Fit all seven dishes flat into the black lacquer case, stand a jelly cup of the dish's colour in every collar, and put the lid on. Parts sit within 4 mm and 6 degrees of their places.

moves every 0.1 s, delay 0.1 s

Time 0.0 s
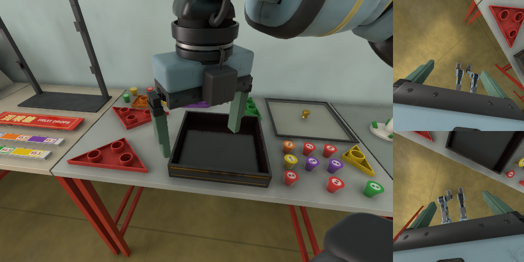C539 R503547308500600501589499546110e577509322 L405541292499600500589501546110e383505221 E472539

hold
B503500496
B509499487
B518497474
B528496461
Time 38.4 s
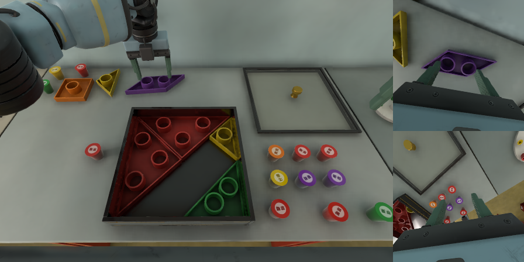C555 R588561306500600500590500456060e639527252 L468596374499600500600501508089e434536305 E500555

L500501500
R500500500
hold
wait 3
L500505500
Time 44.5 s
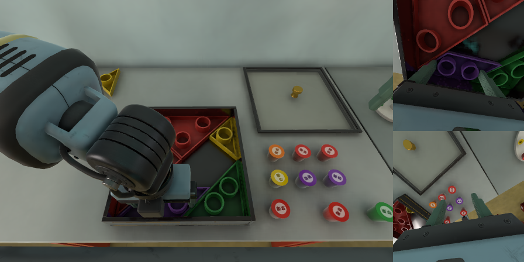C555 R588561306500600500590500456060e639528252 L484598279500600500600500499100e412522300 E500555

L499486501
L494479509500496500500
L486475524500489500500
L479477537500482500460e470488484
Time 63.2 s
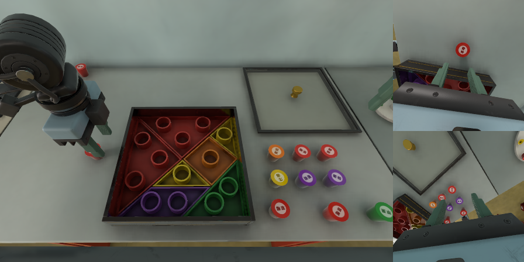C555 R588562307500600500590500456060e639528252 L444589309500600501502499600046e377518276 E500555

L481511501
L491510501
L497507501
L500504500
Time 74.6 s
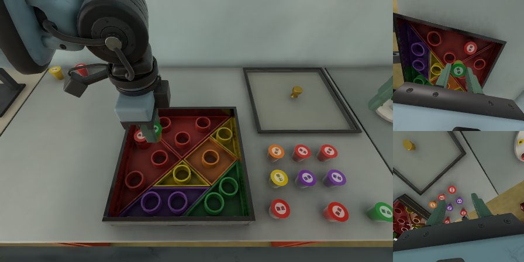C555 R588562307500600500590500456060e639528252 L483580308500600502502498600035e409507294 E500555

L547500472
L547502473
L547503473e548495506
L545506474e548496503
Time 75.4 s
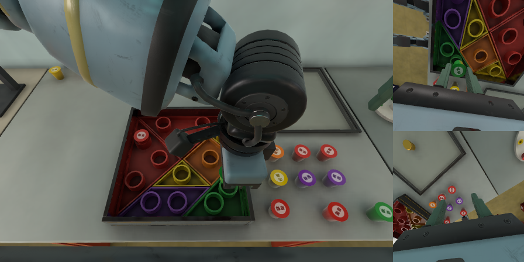C555 R588562307500600500590500456060e639528252 L516584288500600501502499600035e442505298 E500555

L502508499
L500505500
L500503500
hold
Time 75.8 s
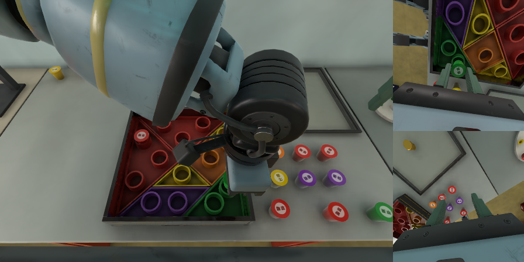C555 R588562307500600500590500456060e639528252 L517588287500600501502499600035e446507298 E500555

hold
hold
L500504500
L500509500
L500514500
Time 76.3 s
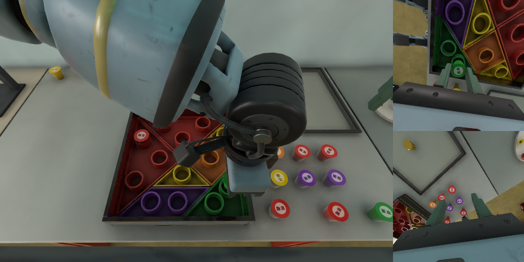C555 R588562307500600500590500456060e639528252 L517590287500600501502499600035e446508299 E500555

L500516501
L500513500
L500508500
L500504500
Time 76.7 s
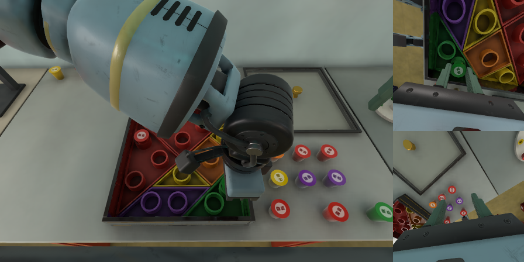C555 R588562307500600500590500456060e639528252 L517595287500600501502499600035e447511299 E500555

hold
hold
L500500500499500500507
hold
hold
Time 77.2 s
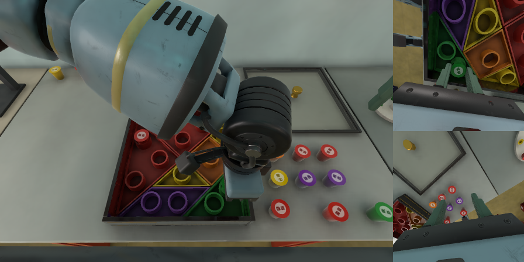C555 R588562307500600500590500456060e639528252 L517595288500600501502499600042e447512300 E500555

hold
L500499500
L499492500
L497484502500497501500
L485479510500486502500
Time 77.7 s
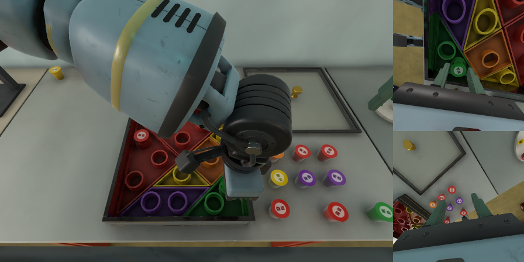C555 R588562307500600500590500456060e639528252 L517593287500600500501500600042e446510299 E500555

L472478519500474502503e473479493
L462482525500465503500e465481493
L458487528499459503500e463487493
L456493530498457503500e462492493
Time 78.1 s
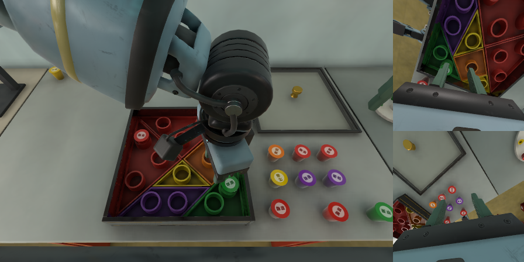C555 R588562307500600500590500456060e639528252 L504585296496600500461499592045e432503297 E500555

L455495530497457503500e463495492
L456496529497457503500
L456497529497457502500
L457499530497457501500e465509494
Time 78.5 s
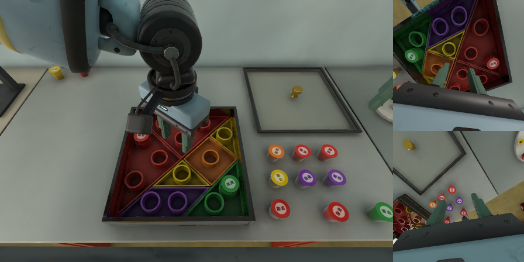C555 R588561306500600500590500456060e639528252 L487582307495600493417500556045e420501294 E500555

L457500530497457501500e464514494
L457501530496457501500
L457501530496457500500e468516492
L458501530496457499500e470516491
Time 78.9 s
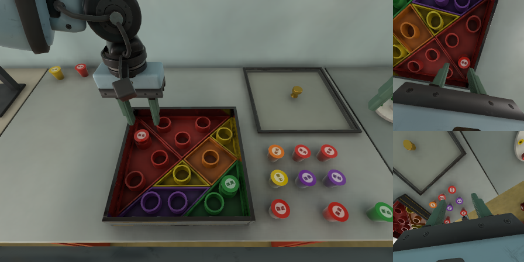C555 R588562307500600500590500456060e639528252 L467582322502599486401500486045e401508290 E500555

L457502530497457499500
L458502531497458499500
L459502532498458498500
L458503532498457497500e479516491
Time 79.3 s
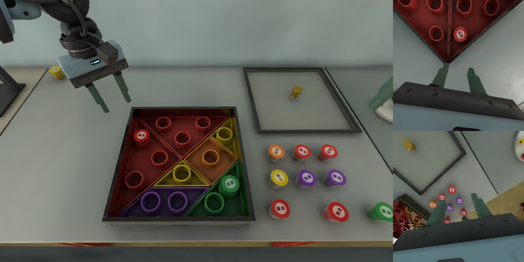C555 R588562307500600500590500456060e639528252 L448583335514598486429500429045e391512286 E500555

L458503532498457497500e481516491
L457504533499457497500
L457504533500457497500
L457504533500457496500
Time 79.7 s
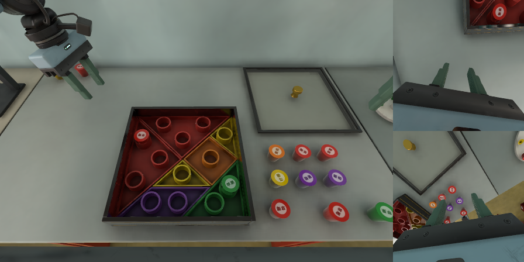C555 R588561306500600500590500456060e639528252 L430585350524597496487500401045e384518283 E500555

L457504534501457496500
L456505534502457497500
L455505534502457497500e497510501
L454505534502457498500
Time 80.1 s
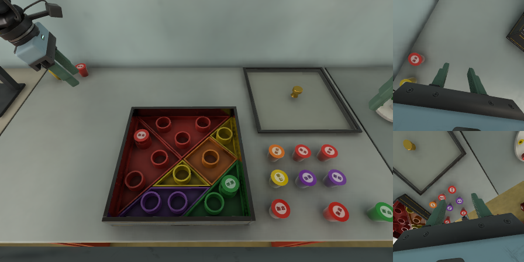C555 R588561306500600500590500456060e639528252 L411587364526595515549500413045e382522282 E500555

L454507533503458498500
L457507532503460498500
L461507529503463499500
L470506522503472500500
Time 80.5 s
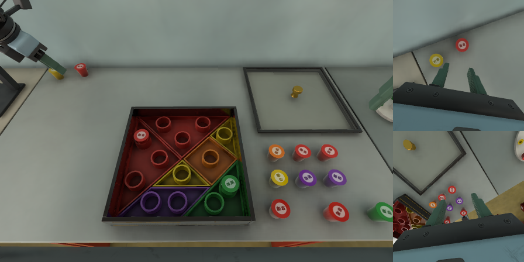C555 R588561306500600500590500456060e639527252 L392589378515594531591500458045e385525286 E500555

L480506514502481500500
L490506507501490500500
L498506503
L500505501
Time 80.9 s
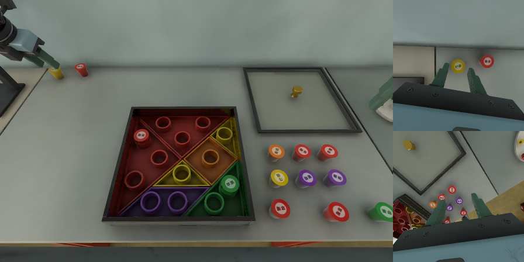C555 R588561306500600500590500456060e639527252 L384592384507593536598500481045e387528288 E500555

hold
L501501500
hold
L500500500
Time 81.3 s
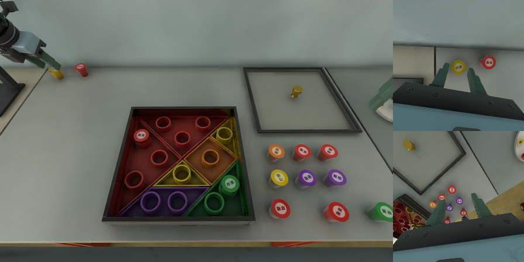C555 R588561306500600500590500456060e639527252 L384593384507593537598501481045e388528288 E500555

hold
L500501500500500500497
L501507502
L502513504499500500497
L502510504
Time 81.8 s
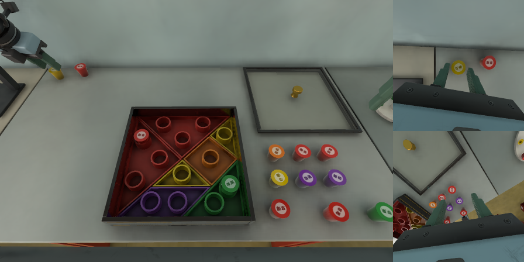C555 R588561306500600500590500456060e639528252 L385595384507593536598501481039e389530290 E500555

L501503502500500500497
L501499500
L500499499500500500497
L500500500
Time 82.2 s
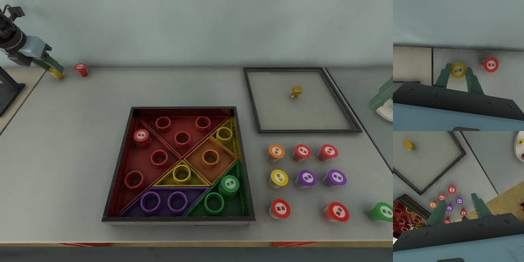C555 R588561306500600500590500456060e639527252 L385596385507593536598501481036e390531290 E500555

L501499500500501500500
L505494496500503500500
L511487491500507500500
L524484481500514500500
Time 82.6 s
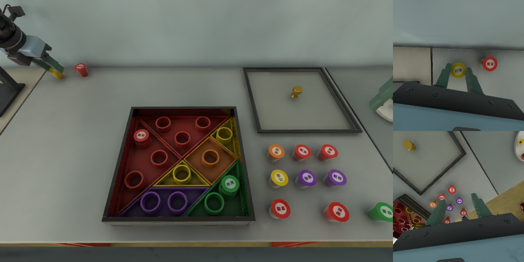C555 R588561306500600500590500456060e639527252 L387595384508593536597501478035e387528288 E500555

L536483472500521500500
L543484467500524500500
L545486465500526500500
L545488464500527500500
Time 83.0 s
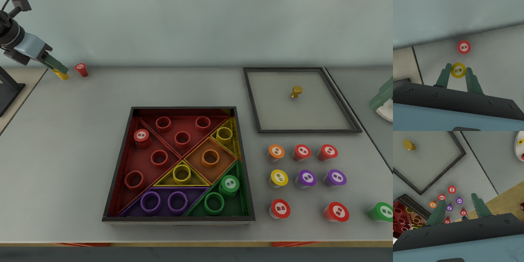C555 R588561306500600500590500456060e639527252 L402588372518593532586501449035e379521279 E500555

L545490464500527499500e490491486
L545491464499527499500
L545491463499526500500
L546492463500527500500
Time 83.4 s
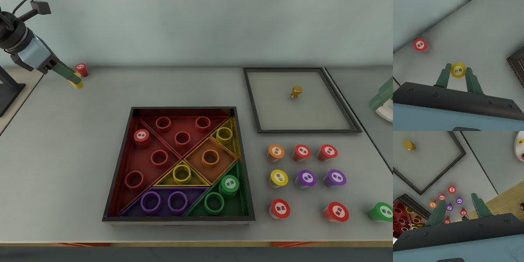C555 R588561307500600500590500456060e639528252 L421584356529593522560500420035e375518274 E500555

L546493463500527499500
L545494463499527499500
L544494463499527500500
L544495463500527500500e509494508
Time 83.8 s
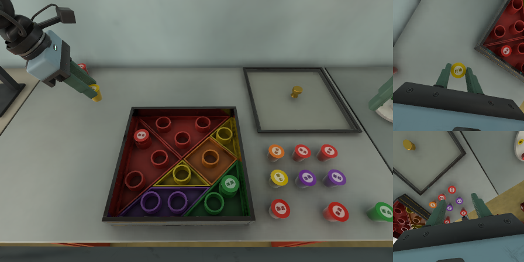C555 R588561306500600500590500456060e639528252 L440581340536593509523500403035e376517274 E500555

L544496463500526499500e511492509
L544496462500526499500
L544497462500527500500
L543498463500527500500
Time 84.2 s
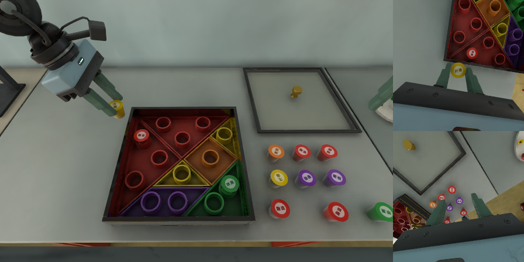C555 R588562307500600500590500456060e639528252 L459579323537593495484501401035e382514279 E500555

L543500463499527500500
L543501463499526500500
L542502463500526500500
L540505465500525499500
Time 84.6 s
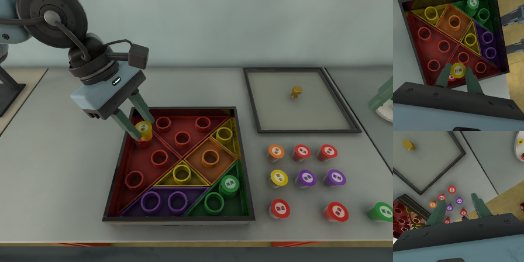C555 R588562307500600500590500456060e639528252 L478579307531593481447500415035e394513288 E500555

L537509468500523499500e535500520
L527512476500517500500
L517513485500511500500
L507511494
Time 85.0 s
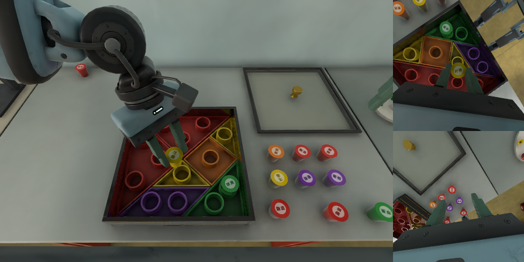C555 R588562307500600500590500456060e639528252 L491583295524593472424500435035e406514295 E500555

L502508499
L500506500
hold
L500501500
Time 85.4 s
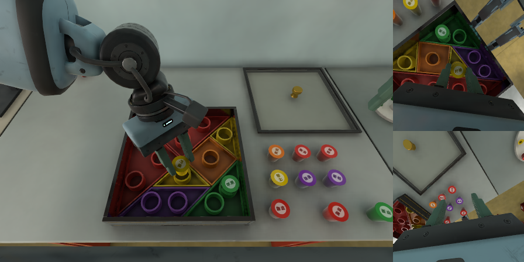C555 R588562307500600500590500456060e639528252 L492587294523593472422500437035e407515296 E500555

hold
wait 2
L499504501
L498509501500500501500
L498514500
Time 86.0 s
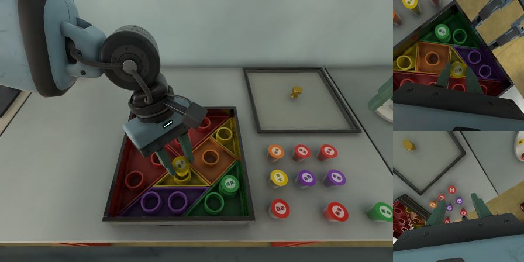C555 R588562307500600500590500456060e639528252 L492588294523593472422500437035e407515296 E500555

L500516500
L500513500
L500509500
hold
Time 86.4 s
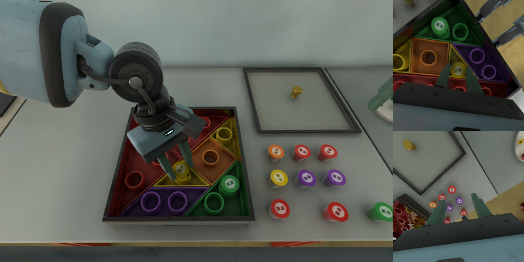C555 R588562307500600500590500456060e639528252 L492594294523593472422500437035e408519297 E500555

hold
L500500500
hold
L500500500500500500507
hold
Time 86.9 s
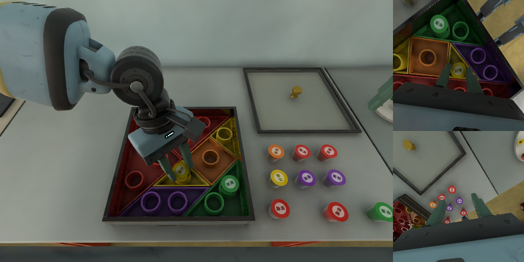C555 R588562307500600500590500456060e639528252 L492595294523593472422500437035e408519297 E500555

hold
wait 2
L499497501
L498494502
L498490503
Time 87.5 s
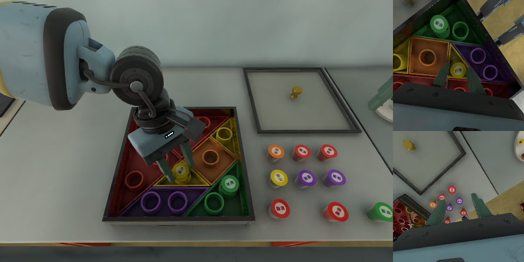C555 R588562307500600500590500456060e639528252 L492594294523593472422500437042e407518297 E500555

L496487505500501500500
L492488508500507500500
L487492512500514500500
L476496520499527500500
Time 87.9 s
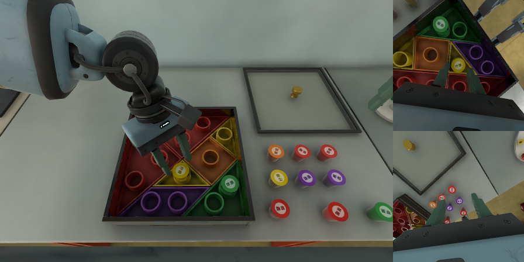C555 R588562307500600500590500456060e639528252 L489589297521593470418500443042e406518296 E500555

L466496529499538500500
L460497535499544500500e505508504
L459498537499547500500e510504505
L458500537499548500500
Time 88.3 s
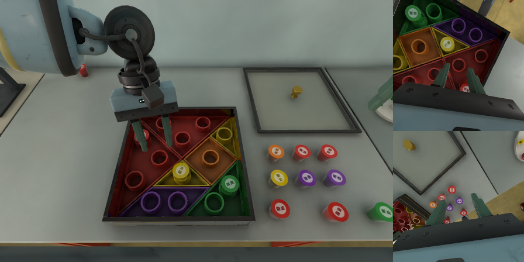C555 R588561306500600500590500456060e639528252 L474587310501593462400499495042e407521297 E500555

L458500538499547500500
L457500540499547501500
L458501541500548501500e505500502
L459502541500548501500e501498500
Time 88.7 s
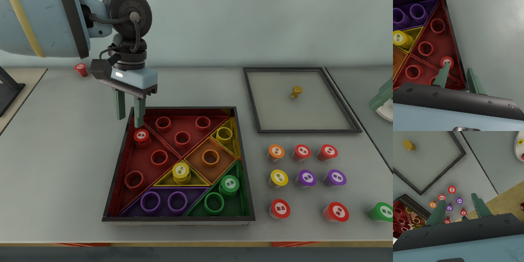C555 R588561306500600500590500456060e639527252 L456587327476592468421500561042e409523299 E500555

L459501542501547501500e497497499
L459501543501547502500e492496496
L460501544501548501500
L462502544501548501500
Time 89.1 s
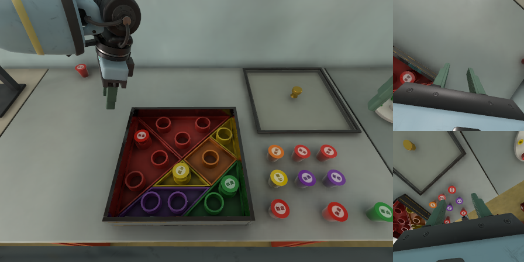C555 R588562306500600500590500456060e639528252 L439587345459591491478500598042e406522297 E500555

L462501544501548501500
L463502544501548501500
L465502544501547501500
L467503542502546501500e478503488
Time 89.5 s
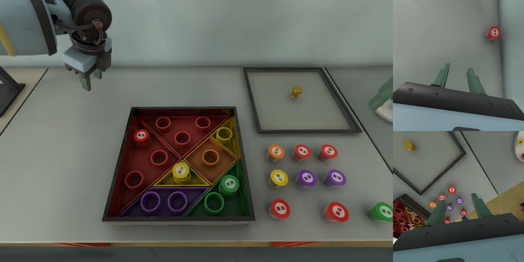C555 R588561307500600500590500456060e639528252 L423588363462591519547501588042e396524293 E500555

L468503539502544501500
L471502536502541500500
L474503533502538500500
L479504528502531500503
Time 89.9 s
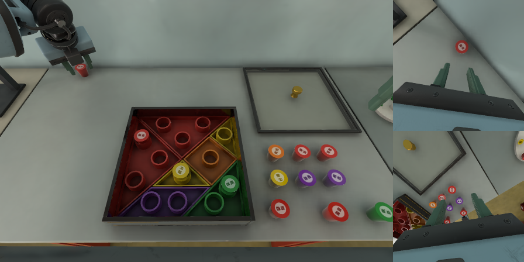C555 R588562307500600500590500456060e639528252 L410590379480590538590501544042e389528289 E500555

L485505520501523500500
L491505512501515500500
L496505505
L500505502
